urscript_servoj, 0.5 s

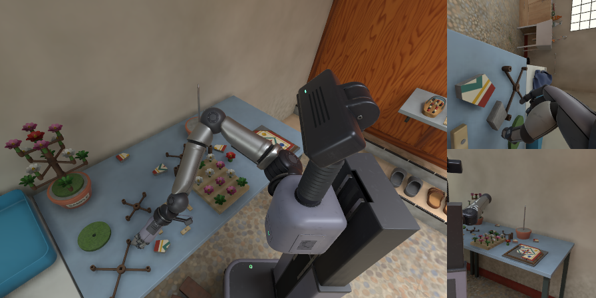R joints 115 31 45 114 31 34 -133, 535 -25 64, 51 -25 -82, 44 90 0, 35, tips 12 7 104, 13 72 105, 5 37 62, -8 34 55. Torso joints 725. Base. Camera 297 350 867, -4 -72 -69, -100 0 5
servoj([2.0117, 0.5448, 0.7800, 1.9818, 0.5462, 0.5919, -2.3151])
rq_move(144)
set_thumb([0.012, 0.007, 0.104])
set_index([0.013, 0.072, 0.105])
set_middle([0.005, 0.037, 0.062])
set_ring([-0.008, 0.034, 0.055])
set_torso([0.725])
set_base([0.000, 0.000, 0.0000])

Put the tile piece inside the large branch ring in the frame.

servoj([1.9146, 0.5394, 0.7765, 1.8862, 0.4537, 0.5265, -2.3074])
set_thumb([0.012, 0.006, 0.104])
set_base([0.000, 0.000, 0.0003])
